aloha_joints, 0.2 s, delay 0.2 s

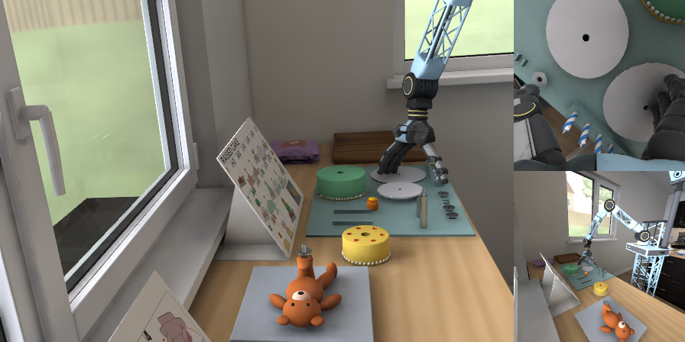R joints 16 50 -4 105 30 33 -18, 668 -148 817, 1 22 -97, 89 -45 -10, 152, tips 0 -113 162, 30 110 165, 0 111 165, -30 110 164. Torso joints 557. Camera 234 1447 1398, 51 -80 -31, -86 -51 -9
[0.273, 0.871, -0.077, 1.838, 0.531, 0.567, -0.320, 1.00, 0.000, -0.113, 0.162, 0.030, 0.110, 0.165, 0.000, 0.111, 0.165, -0.030, 0.110, 0.164, 0.557]

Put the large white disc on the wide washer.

[0.260, 0.904, -0.088, 1.770, 0.510, 0.640, -0.297, 1.00, 0.000, -0.112, 0.162, 0.030, 0.111, 0.165, 0.000, 0.111, 0.165, -0.030, 0.108, 0.165, 0.557]
